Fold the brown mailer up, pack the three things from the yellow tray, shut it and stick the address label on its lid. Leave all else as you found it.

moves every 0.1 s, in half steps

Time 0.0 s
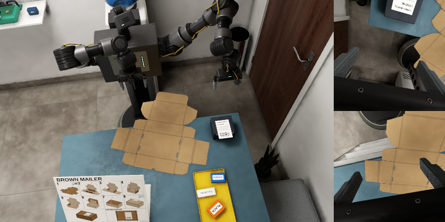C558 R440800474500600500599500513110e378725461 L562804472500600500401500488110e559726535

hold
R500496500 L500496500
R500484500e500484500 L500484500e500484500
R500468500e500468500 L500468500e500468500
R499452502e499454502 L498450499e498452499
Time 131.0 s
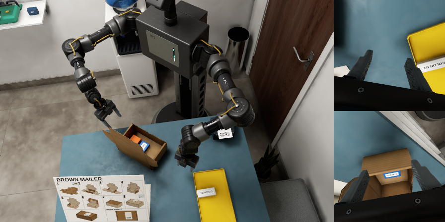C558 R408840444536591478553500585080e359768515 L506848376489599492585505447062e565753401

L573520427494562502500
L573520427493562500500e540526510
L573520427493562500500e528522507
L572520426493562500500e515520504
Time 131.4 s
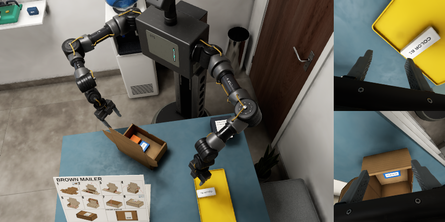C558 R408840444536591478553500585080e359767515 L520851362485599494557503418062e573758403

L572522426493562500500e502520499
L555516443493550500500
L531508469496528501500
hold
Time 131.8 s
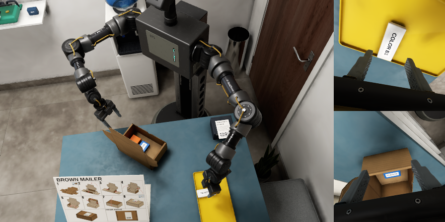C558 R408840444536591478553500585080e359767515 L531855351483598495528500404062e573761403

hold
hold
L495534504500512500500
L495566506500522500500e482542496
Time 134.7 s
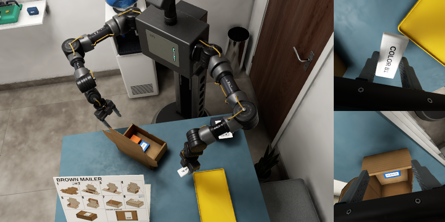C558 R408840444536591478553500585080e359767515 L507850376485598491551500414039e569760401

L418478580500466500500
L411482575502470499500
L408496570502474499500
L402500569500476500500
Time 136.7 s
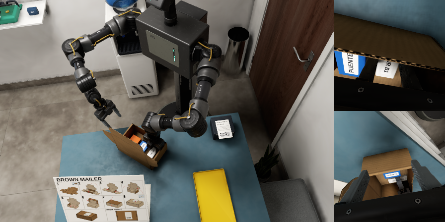C558 R408840444536591478553500585080e359767515 L460869411490598485584500446039e516772400

R506498495506500508460 L500500500500500500510
R514496492511502517460 L500492500
R520494487514502522460 L501456502
R514494485512502519460 L503414500
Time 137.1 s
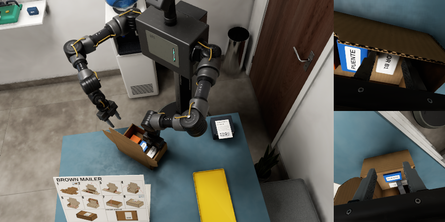C558 R410839442526595484553499585043e364764509 L460864411490598485584500446049e516770400

R474484482501502502460 L500386500
R429478476489500486464 L500388500502498499531e513408500
R404478460486500478500 L500426500507486500500e511438502
R408488439489500483500 L503468498513472500500e520470497
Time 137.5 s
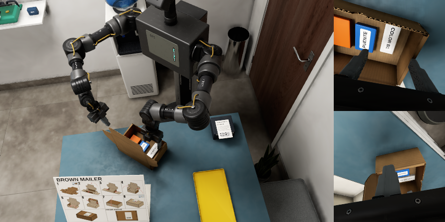C558 R397836436534592479554499584000e363762510 L460846412491599487587502450080e519755400

R427500414 L511498492517464502500
R446506403498500497500 L518504487518460504500
R471502429498500501500e564490436 L516504488518460504500
R487498470e531490471 L512502493518460504500
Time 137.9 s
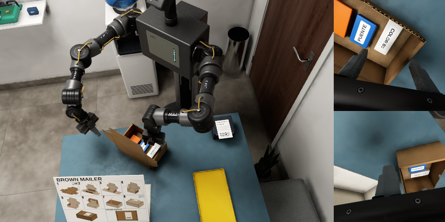C558 R388836421536591478553499585000e374761498 L463847409491599496597508475080e524756399

L506498498515462504500
L506498498515462504500
L508500494515462504500
L512502489518462504500
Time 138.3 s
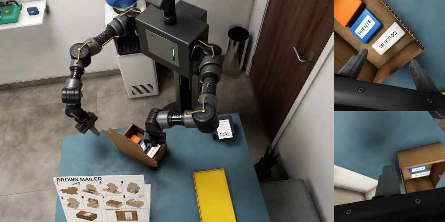C558 R387836422536591477554500584000e375761498 L464847408488599504599512502080e529759398

L512502489518462504500
L511500492518462504500
L508498494516462505500
L508500494515462504500
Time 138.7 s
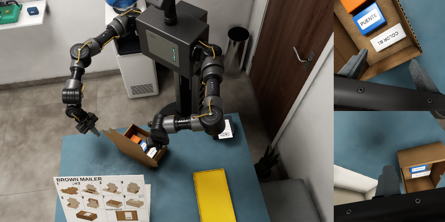C558 R388836421535591478554500584000e375761498 L466847407483598512595513529080e536762397

L510502493517462502500
L508500491518462504500
L508500491518462504500
R500500500 L508500491516462505500
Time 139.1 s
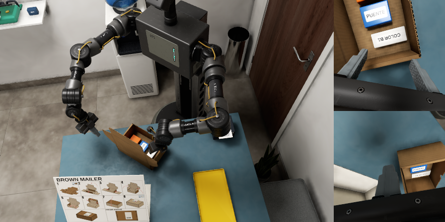C558 R388836421535591478554500584000e375761498 L468847405477596518584510554080e542765397

L508500491515462504500
L508500491517462502500
L508500491518462504500e534510502
L508500491516462505500
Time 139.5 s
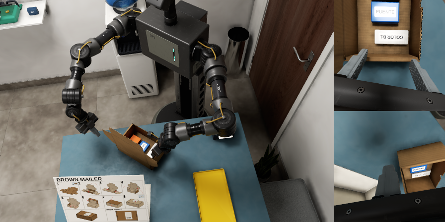C558 R388836421535591478554500584000e375761498 L470847403470593522567504574080e549768397

L508504491515466504500
L505510494511472502500
L502518496507484502500
L500528500
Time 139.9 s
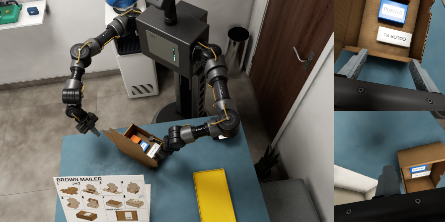C558 R388836421535591478554500584000e375761498 L471850402464591523554500584080e554771398

L500532500
L500530500
L502528499499500498500
hold
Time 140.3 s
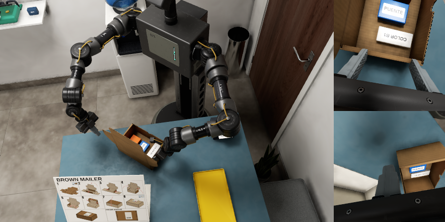C558 R388836422535591477554500584000e375761498 L470851402463590523554500584080e554773398

hold
hold
hold
R498502494
R497504490
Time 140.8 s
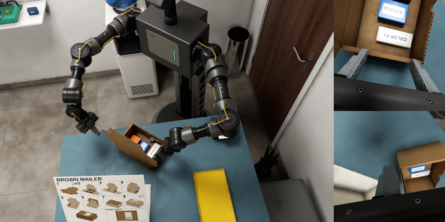C558 R388836422535591477554500584000e375761498 L470851402463590523554500584080e554773398

R497506490
hold
R498504494
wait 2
L502530499
R502502493 L502534499
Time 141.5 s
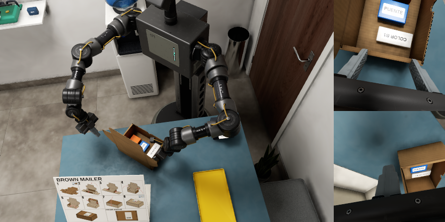C558 R388836421535591477554500584000e376761497 L470851402463590523554500584080e554773398

R523502480
R544504469
R552506473500500500500
R543508490497500502500
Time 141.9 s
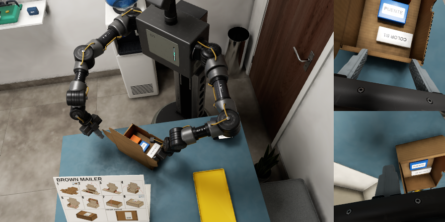C558 R394836418535591477554500584000e380762494 L470851402463590524554500584080e554773398

R526510518495500504500
R516512538492500503500
R518514547488500507500
R531514544481500512500
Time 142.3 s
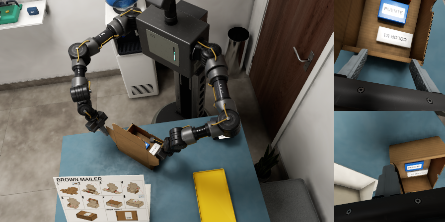C558 R400838424532591472554507584000e369764503 L470851402463590524554500584080e554773398

R546508528478500517500
R557502512477500520500
R562496496479500521500e505496494
R564494484480500523500e519490475
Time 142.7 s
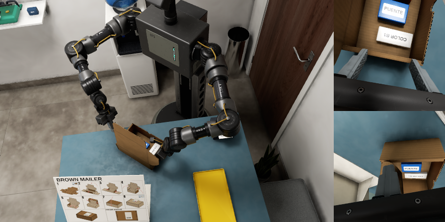C558 R410838429520588458552527581000e364767508 L470851402463590524555500584080e554773398

R559496475481502522500e531490461
R554502469481502522500
R542502456481504522500
R531502441483504523500
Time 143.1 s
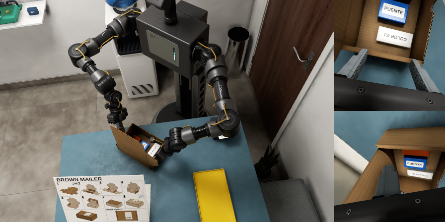C558 R420837424506584446548545575000e371766501 L470851402463590524555500584080e554773398

R519504433484504522500
R514506429486504521500
R511508429488504517500
R513504435492504513500
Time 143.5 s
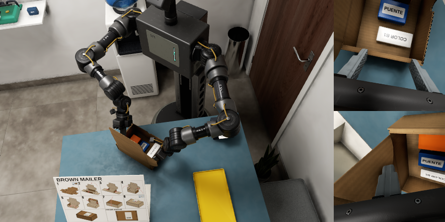C558 R423838412493578438543559569000e382767492 L470851402463590524555500584080e554773398

R521486474506504501500
R531466517519502488500e518460487
R535450543527500482500
R536454553528500481500
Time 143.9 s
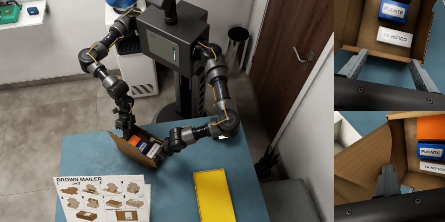C558 R429832413495583445547551572000e386761489 L470851402463590524554500584080e554773398

R529480561529498478500
R518510569526496475500 L502530499
R512526576524496472500 L502516499
R506532578523496470500 L502498499
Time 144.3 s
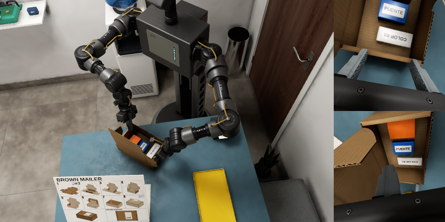C558 R433830425507590457551534579000e381761493 L470851402463590524554500584080e554773398

R482536569523496470500 L502478499
R455542559523496470500 L504460495499500498460
R434546552521498471500 L521450469499500498460
R430548543519500473540e443540564 L538448438499500498460e520460503
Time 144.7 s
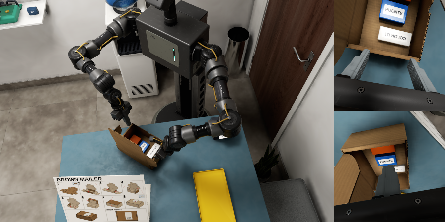C558 R427838439528592472554509584000e368769504 L472845400464591523554500584066e555769398

R448552502513500480540 L551452416500500500460e527460502
R472554456506500491540 L551456408500500500460
R493548448502498499540 L527468407500500500463
R500538470501500502540 L493482408
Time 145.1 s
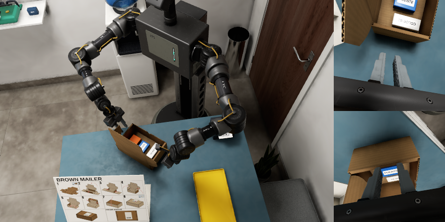C558 R420846436536590477554500584029e368775505 L480837385464591523554500584016e558762398

R498530494500500500540 L457496410
R494528502498500501529 L438502419
R495526504 L450504447
R500526500 L477504477
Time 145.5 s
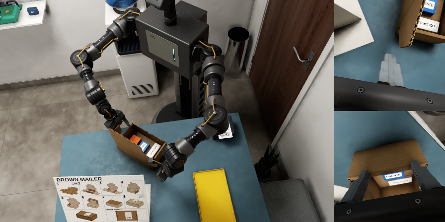C558 R420852434536590477553500584080e369778504 L472836368465591523554500584000e538761397

R501526502
R501526502
L496504495
hold
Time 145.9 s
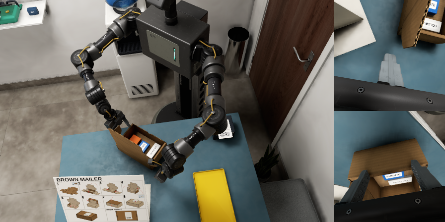C558 R420852434537590476554500584080e369778504 L472836367464591523554500584000e537761397

hold
R500530503
R500534503 L497502500
L477502513495500504500
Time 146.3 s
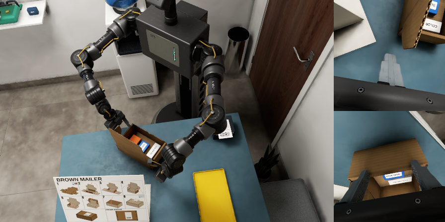C558 R420852434537590476554500584080e369778505 L472836367464591522554500584000e537761397

L458504527489500508500
L457504535486500508500
L478506534490500507500
L504506532e546504501
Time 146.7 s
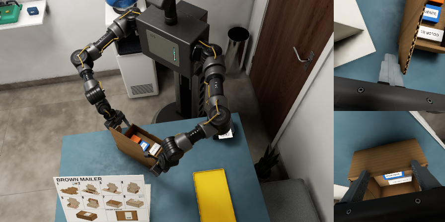C558 R420852434537590476554500584080e369779505 L466836373461591516554509584000e543763397

L527512532497500502500
L535514539497500502500
L530516550494500505500
L511510554486500508500
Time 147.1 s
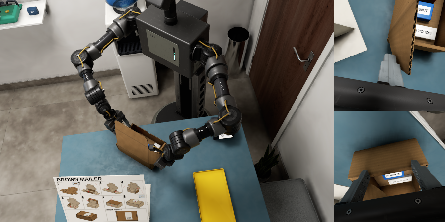C558 R420852434538590476553500585080e369779505 L471838382458590512554514583000e555765398

L491504554477500510500
R500534503504502505500 L474496555473500511500
L463494551472498509500
L454496545472498509500
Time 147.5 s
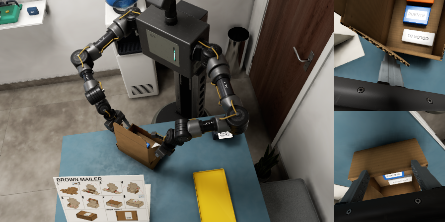C558 R420852434538590476553500585080e369779505 L468837393452588496551532580000e561767399

L451500538472498509500e467500493
Re508512494 L443502521473498508500e451502492
L436500506473496508500
L433500491473496508500
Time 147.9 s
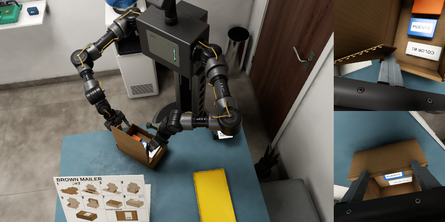C558 R420852434537590476553500585080e369778505 L460837398448583481548547574000e553768398

L432506484475496507500
L433508478481496505500
L435508481485496504500
L455506487491498502500
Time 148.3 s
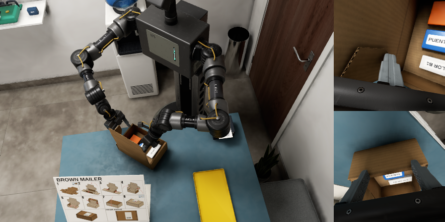C558 R420852434538590476553500585079e369778505 L447837395446577466543560567000e541771397

hold
hold
R501534502 L498502494500500500500
hold
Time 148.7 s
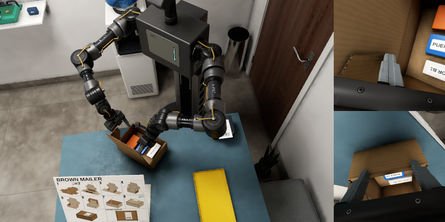C558 R420852434538590476554500584079e369778505 L444838395446576464543562566000e538771397

hold
L511484517511500494500
L522464539520500487500
L531448554527500482500e484430499
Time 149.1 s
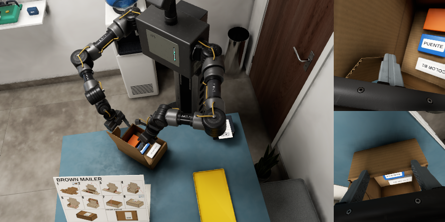C558 R420852434538590476554500584079e369778505 L447833400450581470546554571000e538767397

L532446551529500478540e482424503
L524430535527498472540e470400510
L511412514525494466540e450370523
L502398503521494461540e437344540
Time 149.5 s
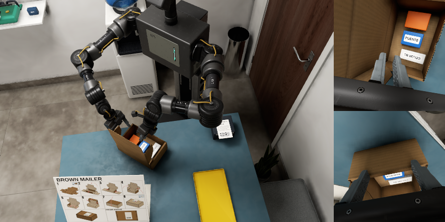C558 R420852434538590476554500584079e369778505 L451818407466593484552533579022e533749398

L499394498521494459540e432342556
L487398490520494460540e419354572
L472406476518494461540e399376585
L452424456516496468540e377412589
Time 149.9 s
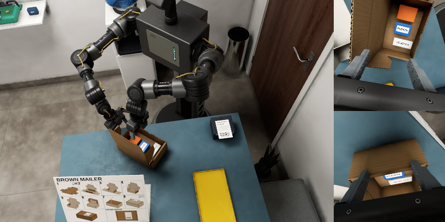C558 R420852434538590476554500584079e369778505 L448799405491599495554509584079e518721411

L437442437512498473538e359454589
L433474418508500484500e362502572
L434508410e376542552
L450558420
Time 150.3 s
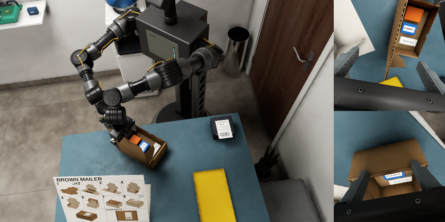C558 R420852434538589476554500584079e369779504 L436794391500600500555499584110e492718425

L466596443
L485616466
L496612485
L510582510e533538457
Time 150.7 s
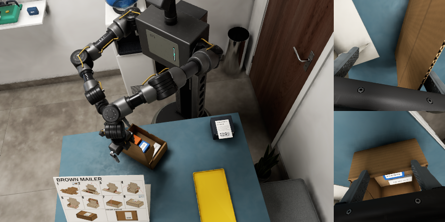C558 R420852434538589476554500584079e369778505 L433814386501600500555500584110e484732422

L522548529
L526526538
L527526539
L524534535
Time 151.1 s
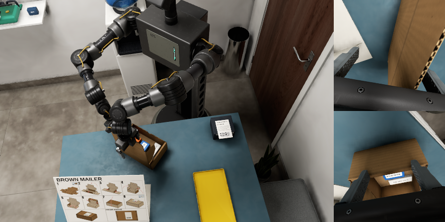C558 R420852434538590476554500584079e369778505 L438817394500600499554501584110e494733416

L521552531
L519570525502500499500
L517582522
L515592516
